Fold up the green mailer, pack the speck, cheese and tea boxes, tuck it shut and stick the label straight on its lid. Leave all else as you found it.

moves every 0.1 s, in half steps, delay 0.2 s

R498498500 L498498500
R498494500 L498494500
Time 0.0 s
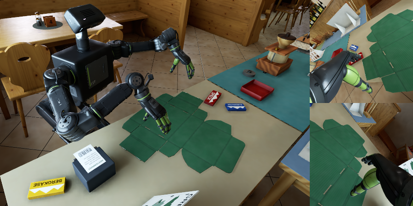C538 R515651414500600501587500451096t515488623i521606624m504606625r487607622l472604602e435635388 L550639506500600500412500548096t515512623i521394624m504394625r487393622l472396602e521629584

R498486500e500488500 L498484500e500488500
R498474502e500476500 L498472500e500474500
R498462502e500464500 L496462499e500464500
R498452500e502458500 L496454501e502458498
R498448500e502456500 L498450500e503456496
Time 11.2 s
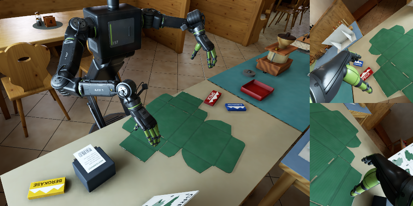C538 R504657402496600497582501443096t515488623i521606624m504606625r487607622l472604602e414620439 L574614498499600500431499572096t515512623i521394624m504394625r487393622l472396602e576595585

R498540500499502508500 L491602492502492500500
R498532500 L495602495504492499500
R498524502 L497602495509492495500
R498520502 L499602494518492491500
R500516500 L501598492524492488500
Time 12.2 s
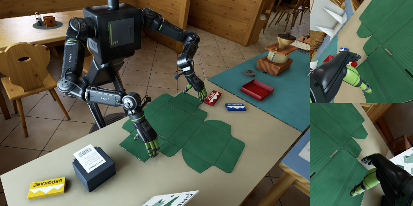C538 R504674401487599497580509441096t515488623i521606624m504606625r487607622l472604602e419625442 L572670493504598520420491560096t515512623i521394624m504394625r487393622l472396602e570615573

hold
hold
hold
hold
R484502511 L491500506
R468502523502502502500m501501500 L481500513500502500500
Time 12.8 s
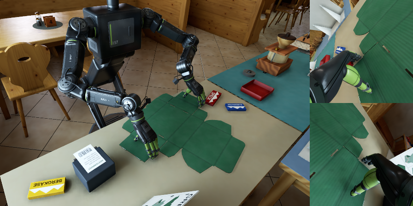C538 R504675402487599496580508441096t515488623i521606624m504606625r487607622l472604602e419625442 L572676493504598519420492560096t515512623i521394624m504394625r487393622l472396602e569618573

R450502540502508502500 L476500520500506500500
R440502554502510500500m501498501 L475500526502508500500
R434502566502512500500m500497501 L474500530502512500500
R433502568502516502500 L476500532500516500500m501502501
R435502568502516502500m500496501e443498510 L478500533500516502500
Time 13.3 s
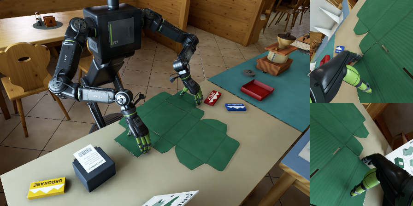C538 R494676411488599497577507436096t515488623i521607624m504609625r487607622l472604602e408627443 L568676498506598519423492563096t515512623i521394624m504392625r487393622l472396602e570618576

R437502568504516503500i500498501m500496501 L478500531502516502500
R443502561504514503500 L479500527502514500500
R450502554504512503500 L480500523502510500500i500501500m500503500
R455502547504510503500 L482500519502508502500m500503500
R464498542502506502500m500497501 L487494514500506502500t500495501m500508500r500506500l500504502
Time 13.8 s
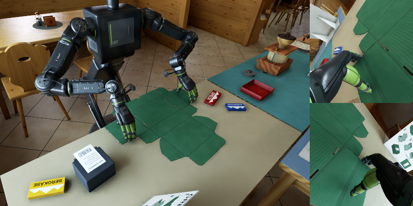C538 R478675428487599498567507427096t515488623i521606624m504607625r487607622l472604602e392628446 L562676505509598518433492574096t515512623i521394624m504393625r487393622l472396602e570617585

R487478538500498502500 L501460496499502504500t500489501m500513500r500512500l500509505
R513460539497490504500m500498500 L518424477499498506500t500486501m500512500r500512500l500508504
R533466557491480503500m500501499 L527422464497490516500t500487500m500512500r500512500l500506503e512468476
R541486580487472502500i500501500m500502499 L528444458496482526500t500488500m500512500r500512500l501508503e510474475
R545496591486468502500 L525462460493478529500t500495500i500510502m500502500r500504500l501504502
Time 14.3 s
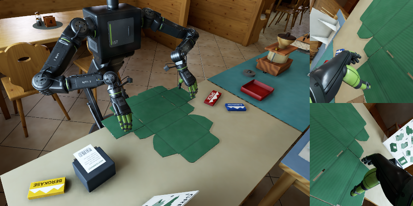C538 R475670439486599496569507428096t515488623i521605624m504604626r487607622l472604602e388627448 L562666504505598517435490575084t515500624i521394624m504407625r488405622l472404606e571613586

R544498595486468502500 L520472465493476529500t501481499i500520502m500505499r500503500l500506502
R544500595487468502500e567532510 L518480469493476529500t500497500i500513501m500503500r500503500l500506501
R547500593487468502500e573528513 L518484469491478529500i500510500l500504500
R547500590487472502500e576530519 L517488471491478527500t500499500i500501500l500501499
R544502583490476500500e571528525 L515490470493478527500t501482497i500507500m500505499l499498498
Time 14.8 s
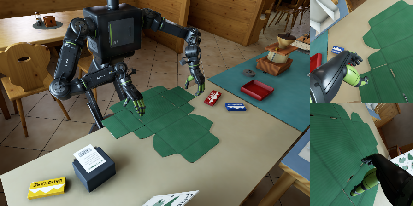C538 R488670463488597479587500450096t515488623i521604625m504606625r487607622l472604602e403636450 L567658493475596509425474561056t516484624i521411626m504416625r488415622l473416611e573610580

R529516552494484499500e541520519 L513492472493478529500t500502500i500503500m499500500l499497498
R513528520498494500500e512512512 L513492472493478529500m500499500
R501530506 L513494474493478527500t499513501i500501499
R500524502498500498500 L513494474493478527500
R498516502495500495500 L513496474493478527500i500501500
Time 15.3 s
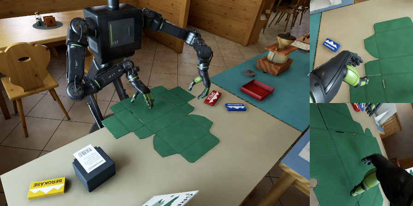C538 R496675477491595471593498464096t515488623i521604625m504606625r487607622l472604602e417642455 L571655485449586495423457548054t515486624i521416626m504418625r488416622l473415609e572611576

R496508501491500492500 L511498471493478529500
R493506503486500487500 L513498472493476529500
R493506503481500482500i501502499 L513500472493476527500
R493506505477500480500 L513500472493478527500
R493504505475500479500t501502501i501503499 L511500473493480527500
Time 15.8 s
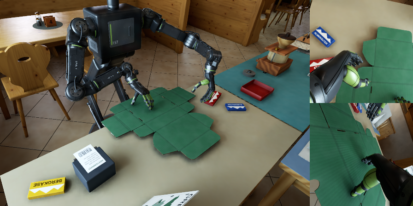C538 R497677477497594465593490464096t514487623i520604625m504606625r487607622l472604602e415644457 L574654477432570479428441536057t515489624i521417626m504417625r488416622l472415609e571614571

R495504503484500487500 L505500485495486515500
Rt502502501i501504499
Ri500502499 L498496502500500500500
Ri499500500
Ri500499500 L498498500
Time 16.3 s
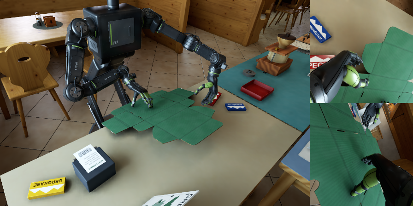C538 R496678477508587451591473467096t515487623i522607624m504606625r487607622l472604602e411647460 L576655472424556466435430529057t515489624i521417626m504417625r488416622l472415609e569617568

R498498500 L500500500500498502500
L503504505494494511500
Rt502502501 L508508510488488520500
L510510512487486526500
L508510512487486528500
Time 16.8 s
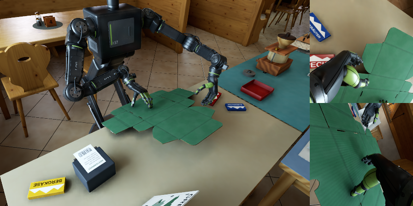C538 R496678477508587451591473467096t515487623i521606624m504606625r487607622l472604602e411647460 L577655472422550462439427530057t515489624i521417626m504417625r488416622l472415609e569617568

L506512509485486528500
L505512507485486528500
L503510507485486528500
L503510505485486528500
L503512505487486528500
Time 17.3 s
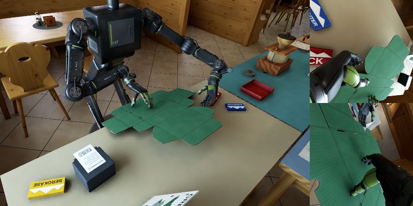C538 R496678477508587451591473467096t515488623i521606624m504606625r487607622l472604602e411647460 L579658474419523446455417533057t515489624i521417626m504417625r488416622l472415609e566624573

L500512498487486526500e487520502
L489510480488490520500
L477506459493494515500
Rt502502501 L458502440497496508500
L448496428
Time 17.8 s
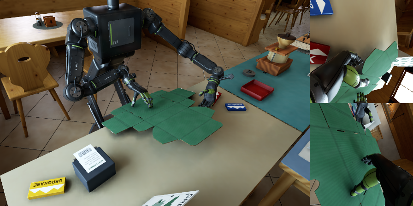C538 R496678477508587451591473467096t515488623i521606624m504606625r487607622l472604602e411647460 L579660471423497436471413539057t515489624i521417626m504417625r488416622l472415609e562630573

L454486439
R498498500500500500500 L469476458
R500498498508500510500 L485482479
R505494497519500520500e523488486
R505494495524500527500t500502500
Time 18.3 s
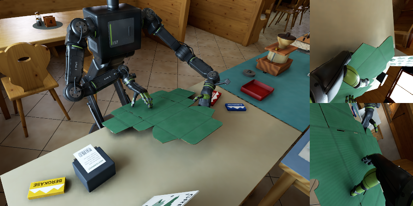C538 R496678477507587452591475467096t516488623i521606624m504606625r487607622l472604602e411647460 L569658456424495436472413540057t515489624i521417626m504417625r488416622l472415609e559632564

R505496495523500528500t499500500
R503498494523502528500t499498499
R501502494523502528500t499498499
R499506494517500521500 L498496500
Ri503499500 L498496500
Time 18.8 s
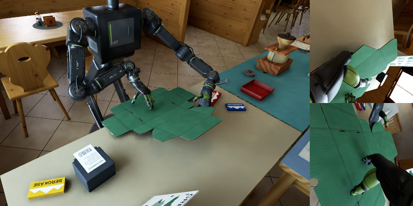C538 R497676477489594469593499464096t516489623i519606624m504606625r487607622l472604602e418644457 L569657456424495435472413540058t515489624i521416626m504417625r488416622l472415609e559632563

Ri504498500 Li501502499
Ri504497501m500501500 Li501503499
Ri504492503
Ri504490504 Li500503500m500502500
R494512499501500508500i504489503 Lt500498500m500501500r500502500l500502500
R494514499494492509500i504490503 L497492504491504492500t500494500i499504501r500506500l500506500
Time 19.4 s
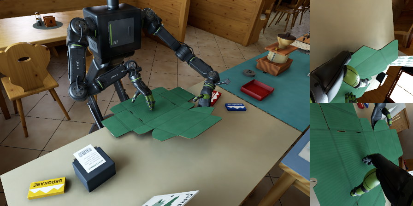C538 R497675477484595475593507465096t515488623i519606623m504606625r487607622l472604602e420643456 L569658456424495435472413540058t515489624i522416625m504416625r488416622l472415609e559632563

R492514497486480508500i504489502 L495486507480508484500t501487499i499508500m500503500l500505500
R491514494480472509500i504490503e495484483 L490482512475510479500t501477496i500513499m500506499
R491516494478470508500i504489502e497482483 L483478517474512477500t502470493i500518498m500508499
R491516494478472508500i504489503e495484485 L480474521474512477500t499507501i500501500m500500501
R491516494478472508500i504491502 L477472524474510477500t499515503i500501501m500503501r500502500l500502500
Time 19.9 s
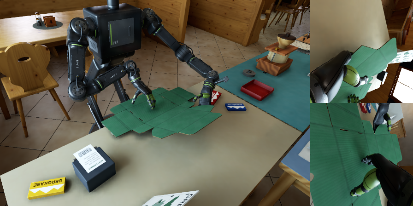C538 R498675475488592463597503476096t515488623i520602625m504607625r487607622l472604602e420641454 L568656457420495440466421551042t516477623i521420625m504419625r488422622l472420609e559634565

R491514492478470508500i505491502 L473468528473508479500i500498501
R491514492478470508500i505492502 L468464533475508479500t500504501i500501500m500503500r500502500l500503500e498508546
R489516492478470508500 L463464536477508480500t500494499i500503499m500501499r500504500l500504500
R489516492478470508500 L463468538479506480500t501480496i500510498m500505498
R489514492478470508500i506493501 L463474538477506480500t502471492i499515498m500508498r500504499
